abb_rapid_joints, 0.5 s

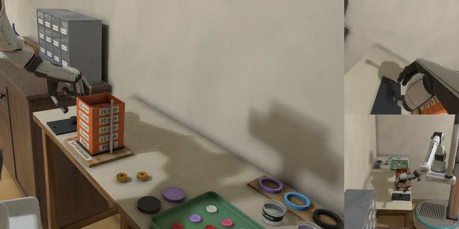R joints -83 38 83 -80 78 88, 330 637 879, 24 -1 -97, 97 0 24, 40, tips 21 36 176, 34 97 178, 9 97 178, -14 57 94, -30 55 84. Torso joints 432. Base. Camera 179 -520 1331, 40 84 -38, 92 -39 9
MoveAbsJ [-82.7,37.7,83.0,-79.5,78.3,88.4], vmax, fine, tool0;
g_MoveTo 39.9;
Set_thumb [21.1,35.9,176.4];
Set_index [34.1,96.8,178.1];
Set_middle [8.8,97.4,178.1];
Set_ring [-13.8,57.2,93.9];
Set_little [-30.0,55.4,84.2];
Set_torso [432.3];
Set_base [0.0,0.0,0.0];

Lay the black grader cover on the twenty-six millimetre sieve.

MoveAbsJ [-82.7,38.4,83.7,-79.4,77.0,90.3], vmax, fine, tool0;
g_MoveTo 39.6;
Set_thumb [21.3,36.0,176.4];
Set_index [34.1,96.9,178.1];
Set_middle [8.7,97.0,178.1];
Set_ring [-13.8,57.3,93.9];
Set_little [-29.6,55.3,84.2];
